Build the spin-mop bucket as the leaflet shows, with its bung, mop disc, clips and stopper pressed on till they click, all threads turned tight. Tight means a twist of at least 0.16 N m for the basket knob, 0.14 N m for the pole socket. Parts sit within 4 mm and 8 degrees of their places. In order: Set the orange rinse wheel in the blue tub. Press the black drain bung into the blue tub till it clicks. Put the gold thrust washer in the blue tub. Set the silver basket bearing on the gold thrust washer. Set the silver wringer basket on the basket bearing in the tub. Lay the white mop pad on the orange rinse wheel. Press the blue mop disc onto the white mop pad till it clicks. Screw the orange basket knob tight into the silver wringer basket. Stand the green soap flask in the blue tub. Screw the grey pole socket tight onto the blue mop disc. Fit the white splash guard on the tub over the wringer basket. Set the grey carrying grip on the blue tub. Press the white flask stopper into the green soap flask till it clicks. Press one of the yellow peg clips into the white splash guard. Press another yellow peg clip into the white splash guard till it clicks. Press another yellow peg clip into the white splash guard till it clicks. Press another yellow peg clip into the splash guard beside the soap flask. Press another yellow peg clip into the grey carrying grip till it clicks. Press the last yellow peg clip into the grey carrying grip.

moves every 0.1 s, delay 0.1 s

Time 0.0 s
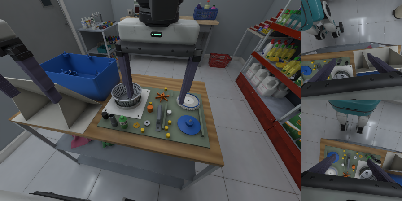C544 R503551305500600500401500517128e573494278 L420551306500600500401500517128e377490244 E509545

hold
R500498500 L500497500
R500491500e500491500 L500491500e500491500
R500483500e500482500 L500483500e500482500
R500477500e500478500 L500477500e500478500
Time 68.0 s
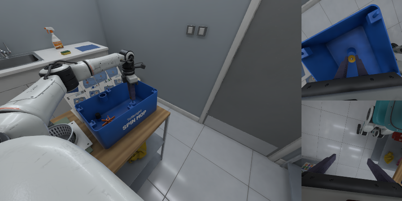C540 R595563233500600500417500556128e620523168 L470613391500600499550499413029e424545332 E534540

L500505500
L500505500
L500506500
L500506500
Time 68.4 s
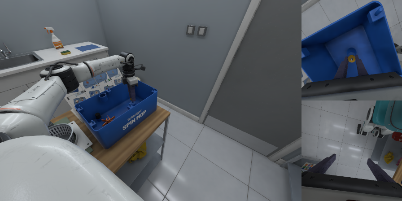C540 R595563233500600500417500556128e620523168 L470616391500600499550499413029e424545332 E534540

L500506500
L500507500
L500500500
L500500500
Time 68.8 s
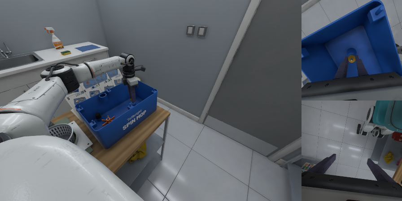C540 R595563233500600500417500556128e620523168 L470616391500600500550500413029e425546332 E534540

hold
L500500500
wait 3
L500501500500500499500
L500502500
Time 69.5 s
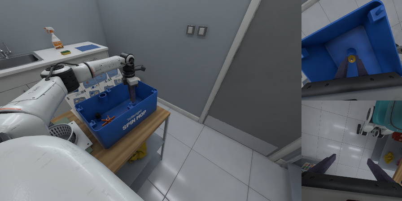C540 R595563233500600500417500556128e620523168 L470616391500600499550499413029e424546332 E534540

L499502500500500499500
L498502500
L498503500
L500503500
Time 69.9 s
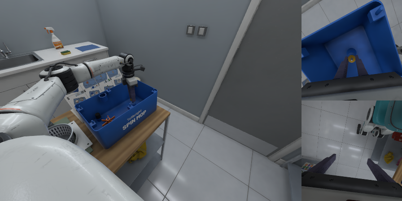C540 R595563233500600500417500556128e620523168 L470617391502600499550499413029e424546331 E534540

L500503500
L501503500
L501504500
L500505500
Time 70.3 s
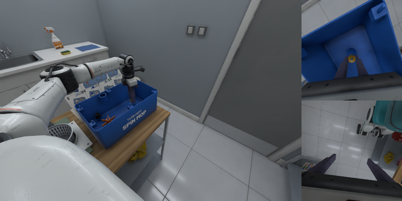C540 R595563233500600500417500556128e620523168 L470618391501600499550499413029e424546332 E534540

L500505500
L500505500
L500506500
L500506500
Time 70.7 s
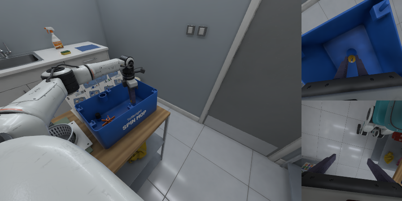C540 R595563233500600500417500556128e620523168 L470620391501600499550499413029e424547331 E534540

L500505500
L500505500
L500505500
L500503500
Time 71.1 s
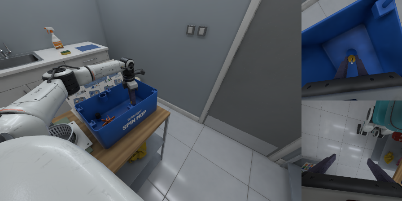C540 R595563233500600500417500556128e620523168 L470623391501600499550499413029e424548331 E534540

hold
hold
L500502500500500500515
hold
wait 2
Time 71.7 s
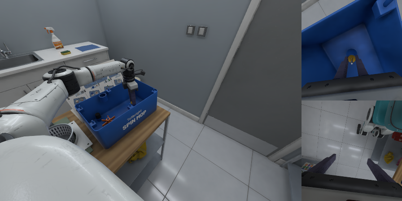C540 R595563233500600500417500556128e620523168 L470623391501600500550499413029e424548332 E534540

hold
hold
L500498500
L500493500
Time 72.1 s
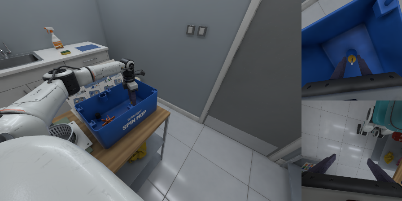C540 R595563233500600500417500556128e620523168 L470623391501600500550499413044e424548331 E534540

L500486500
L499476499
L497468499
L492466496500498500500
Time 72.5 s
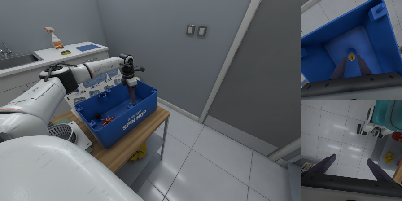C540 R595563233500600500417500556128e620523168 L469613391501600500550499413044e423545331 E534540

L486468492500497500500
L478473488499496500500
L471477484499495500500
L464479481500493500500
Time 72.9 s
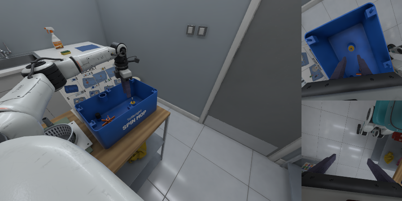C540 R595563233500600500417500556128e620523168 L458600385502600500556499417044e412541327 E534540

L459480478500492500500
L458481478499492500500
L459483478499492501500
L458488478499492501500
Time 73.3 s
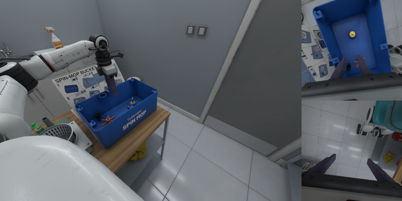C540 R595563233500600500417500556128e620523168 L442592376501600501565500424044e396538317 E534540

L455491476499492500500
L453493475499491500500
L453493475499491500500
L454494475500491500500
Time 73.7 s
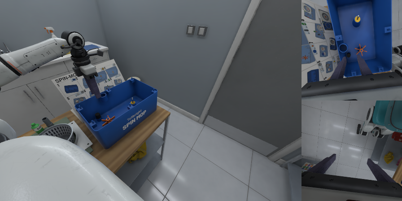C540 R595563233500600500417500556128e620523168 L421589365501600500574499433044e383536301 E534540

L453495475500491501500e478499464
L452497475499491501500
L453501475499492500500
L453508475499492500500
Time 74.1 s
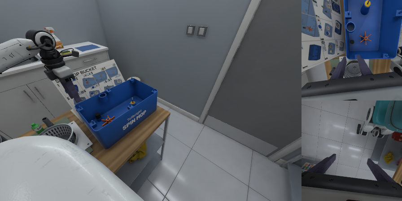C540 R595563233500600500417500556128e620523168 L400588354501600500583499444044e375535284 E534540

L454513476499491501500
L456518477500491501500e492501467
L457522477500492500500e494503469
L457524477500492500500e496502472
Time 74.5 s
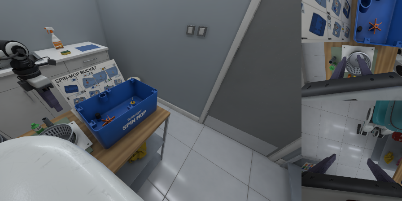C540 R595563233500600500417500556128e620523168 L380596344501600500590499455044e371535269 E534540

L457524478500492501500e497503475
L457523478500492501500
L458524477500492500500
L458524477500492501500
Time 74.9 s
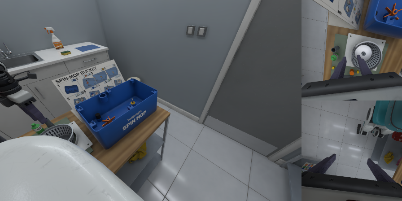C540 R595564233500600500417500556128e620524168 L361607334501600500594499467044e370537259 E534540

L458524478500492501500e499506487
L458526478500492501500e501511490
L460527479500493501500e500511495
L462527481500493500500e501510498
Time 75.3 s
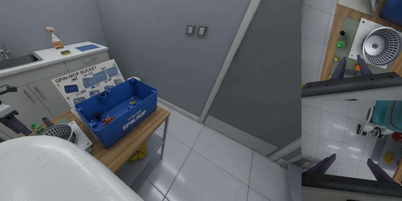C540 R595563233500600500417500556128e620523168 L341619323501600500598499480044e370539255 E534540

L466526482500494500500e501511500
L474524486500495501500
L482520491500496501500
L490514496
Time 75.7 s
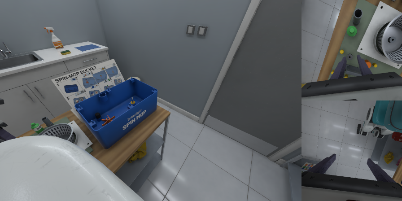C540 R595563233500600500417500556128e620523168 L331629317501600500599499487044e370544256 E534540

L496510498
hold
hold
hold
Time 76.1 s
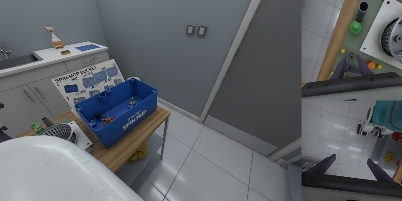C540 R595563233500600500417500556128e620523168 L330631317500600500599500487044e370545257 E534540

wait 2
L500503500
L500507499
L500512500
L500514500
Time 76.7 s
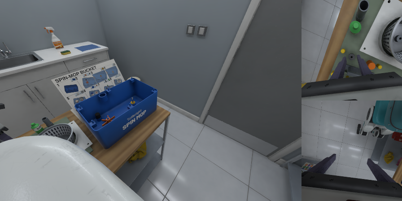C540 R595563233500600500417500556128e620523168 L329634317500600500599500487044e370546257 E534540

L500512500
L500508500
L500504500
hold
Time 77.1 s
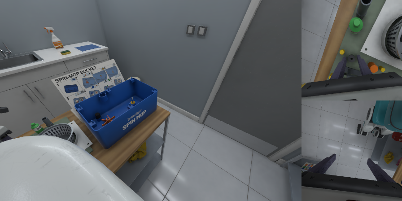C540 R595563233500600500417500556128e620523168 L330638317500600500599500487044e371548258 E534540

hold
L500500500500500500480
hold
hold
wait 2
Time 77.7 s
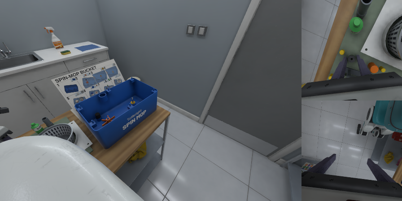C540 R595563233500600500417500556128e620523168 L329638317500600500599500487027e371548258 E534540

hold
L500499500
L500494500500500500495
L501488501
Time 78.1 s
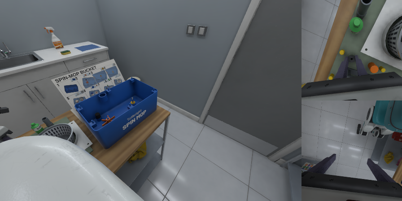C540 R595563233500600500417500556128e620523168 L330637317500600500599500487027e371547258 E534540

L505478503e500492493
L510470504e499489492
L517468509e499487494
L525470513
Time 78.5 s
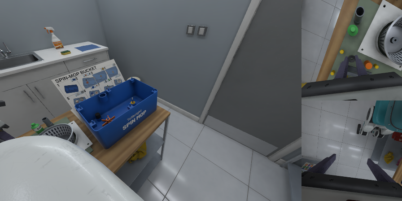C540 R595563233500600500417500556128e620523168 L334625319500600500599500487027e370543255 E534540

L533471517
L538471520
L540472522e499492506
L542474522e501495509
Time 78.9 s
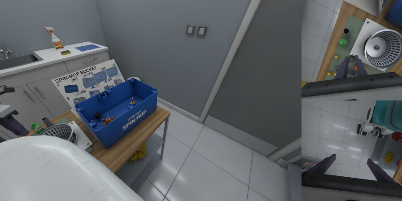C540 R595563233500600500417500556128e620523168 L350612328500600500599500487027e370537255 E534540

L543476523e500495514
L543477523e500496517
L542477523
L542477523
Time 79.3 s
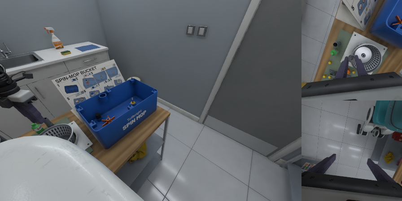C540 R595564233500600500417500556128e620524168 L369602338500600500599500487027e370536263 E534540

L543477523
L543476523e504500528
L543477523e506502532
L543480523e508503535
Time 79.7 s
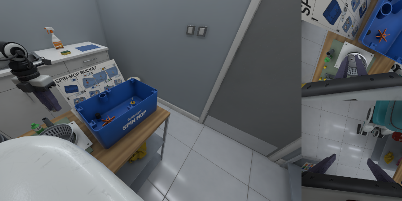C540 R595563233500600500417500556128e620523168 L388591348500600500599500487027e372534275 E534540

L543486523
L544491523
L545498524
L547502525
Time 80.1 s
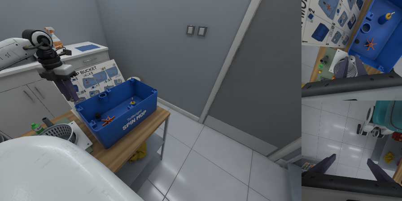C540 R595563233500600500417500556128e620523168 L408587358500600500599500487027e378535292 E534540

L547505525
L547506526
L547506526
L547507525
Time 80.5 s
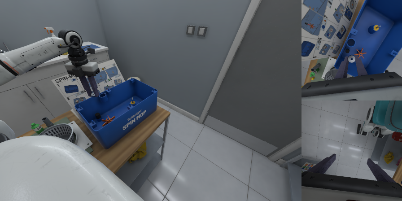C540 R595563233500600500417500556128e620523168 L429589370500600499599500487027e389537309 E534540

L547508525
L546510525
L545515524e535503528
L544520524
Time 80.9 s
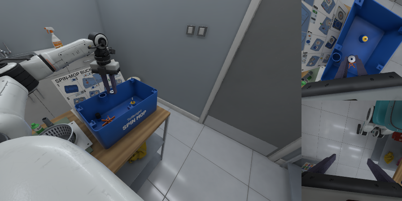C540 R595563233500600500417500556128e620523168 L450595380500600499599500487027e404539323 E534540

L541521522
L537522520
L529521516
L521519511
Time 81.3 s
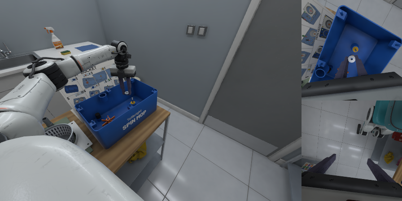C540 R595563233500600500417500556128e620523168 L467605390500600499599500487027e420542331 E534540

L511515507
L505510503
L501505501
hold
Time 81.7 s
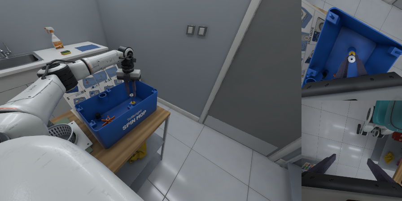C540 R595563233500600500417500556128e620523168 L470609391500600500599500487027e424544332 E534540

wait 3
L500501499
L501503499
L501505500499500500500
L500506500
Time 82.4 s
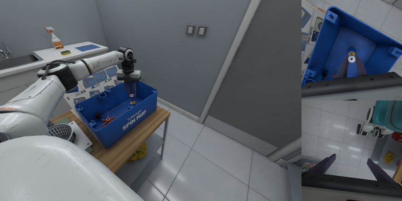C540 R595563233500600500417500556128e620523168 L470610391500600500599500487027e424544332 E534540

L500506499
L499505500
L499505500
L500506500
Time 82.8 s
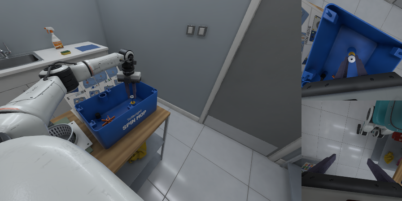C540 R595563233500600500417500556128e620523168 L470613391500600499599500487027e424545332 E534540

L501506500
L500505500
L500505500
L500505500
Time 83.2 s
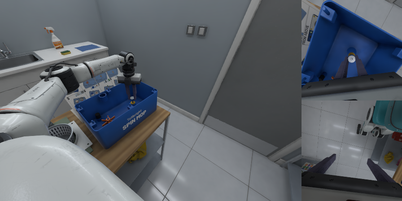C540 R595563233500600500417500556128e620523168 L470615391500600499599500487027e424546332 E534540

L500506500
L500506500
L500505500
L500505500
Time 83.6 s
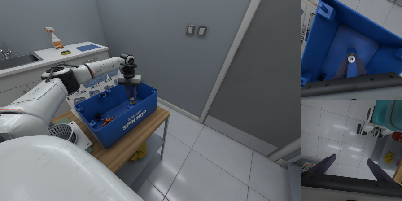C540 R595563233500600500417500556128e620523168 L470618391500600499599500487027e424547332 E534540

L500505500
L500505500
L500506500
L500506500
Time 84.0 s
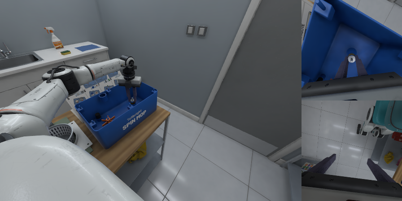C540 R595563233500600500417500556128e620523168 L470620391500600499599500487027e425548332 E534540

L500505500
L500504500
hold
hold
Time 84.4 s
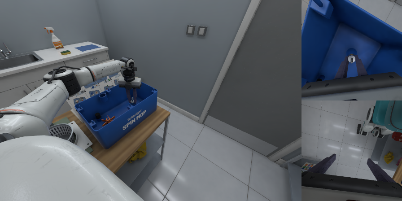C540 R595563233500600500417500556128e620523168 L470622391500600499599500487027e425549331 E534540

L500500500500500500515
hold
hold
hold
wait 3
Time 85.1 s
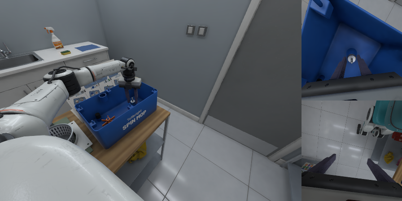C540 R595563233500600500417500556128e620523168 L470622391500600499599500487042e425549331 E534540

L500496500
L500490500
L499480499
L498471498
L493468495
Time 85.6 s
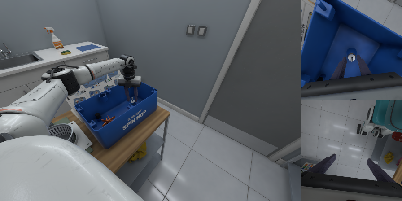C540 R595563233500600500417500556128e620523168 L469615391500600499599500487042e423546331 E534540

L488469491
L481474485
L475479480
L468481476
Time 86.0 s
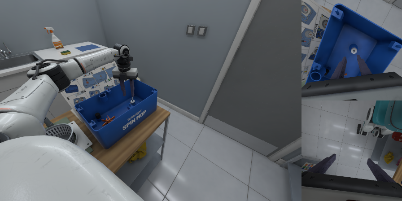C540 R595563233500600500417500556128e620523168 L463603386500600500599500487042e413542327 E534540

L463481472
L461482469
L460483468
L460485468
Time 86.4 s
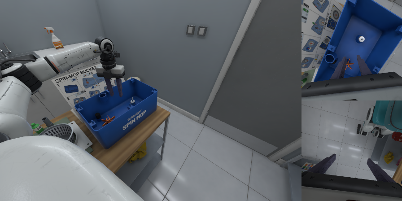C540 R595563233500600500417500556128e620523168 L447594373500600500599500487042e395538315 E534540

L459487468
L459489468
L459490468500500500500
L459493468e474496457
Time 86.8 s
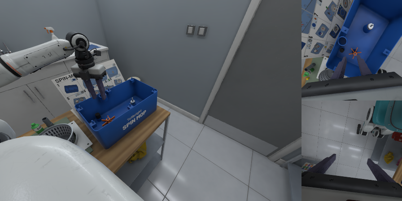C540 R595563233500600500417500556128e620523168 L428589359500600500599500487042e381535298 E534540

L458496468e479498457
L460500470e483498458
L463504471e487499460
L465511472
